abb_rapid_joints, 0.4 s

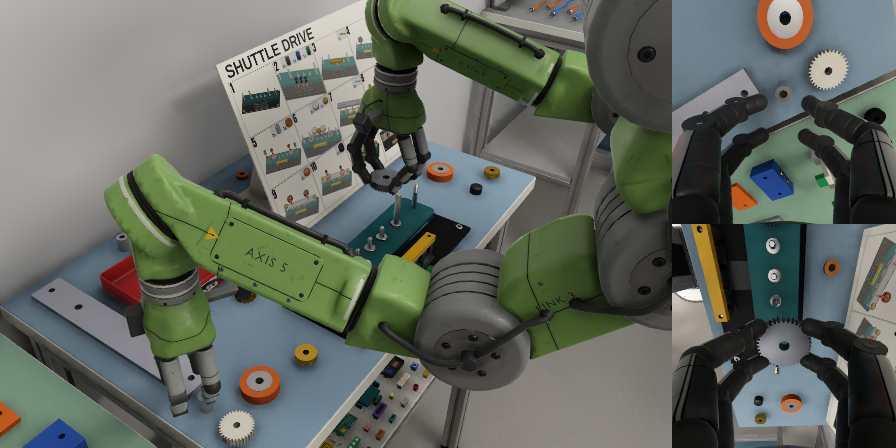R joints -15 -33 87 54 51 -137 66, 441 -102 1004, 1 0 -100, 100 0 1, 30, tips 19 -22 146, 18 23 146, -18 23 146, -18 -23 146. L joints 19 -14 49 73 52 -138 3, 446 325 935, 0 0 -100, -86 50 0, 30, tips 18 23 147, 18 -23 147, -18 -23 147, -18 22 147. Torso joints 820. Base. Camera 35 637 1530, 45 -67 -59, -82 -57 2
T_ROB_R: MoveAbsJ [-14.9,-32.8,87.2,53.7,51.5,-136.8,66.4], vmax, fine, tool0;
T_ROB_R: g_MoveTo 29.6;
T_ROB_R: Set_thumb [19.1,-22.5,146.4];
T_ROB_R: Set_index [18.4,23.1,146.1];
T_ROB_R: Set_middle [-18.4,23.0,146.4];
T_ROB_R: Set_ring [-18.4,-22.5,146.1];
T_ROB_L: MoveAbsJ [19.2,-14.4,49.2,73.3,52.4,-137.9,3.0], vmax, fine, tool0;
T_ROB_L: g_MoveTo 29.6;
T_ROB_L: Set_thumb [18.4,22.9,146.7];
T_ROB_L: Set_index [18.4,-22.7,146.8];
T_ROB_L: Set_middle [-18.4,-22.6,146.8];
T_ROB_L: Set_ring [-18.4,22.4,146.6];
Set_torso [819.8];
Set_base [0.0,0.0,0.0];

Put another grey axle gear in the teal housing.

T_ROB_R: MoveAbsJ [-11.9,-37.2,84.8,58.7,49.8,-134.8,61.9], vmax, fine, tool0;
T_ROB_R: g_MoveTo 15.1;
T_ROB_R: Set_thumb [18.5,-9.1,141.9];
T_ROB_R: Set_index [18.4,3.9,140.0];
T_ROB_R: Set_middle [-18.4,2.8,139.6];
T_ROB_R: Set_ring [-18.4,-3.4,139.6];
T_ROB_L: MoveAbsJ [19.2,-14.6,49.7,72.9,51.9,-137.4,2.7], vmax, fine, tool0;
T_ROB_L: Set_thumb [18.4,22.5,147.1];
T_ROB_L: Set_index [18.4,-23.1,146.9];
T_ROB_L: Set_middle [-18.4,-22.9,146.9];
T_ROB_L: Set_ring [-18.4,22.6,146.8];
Set_base [0.0,0.1,0.0];
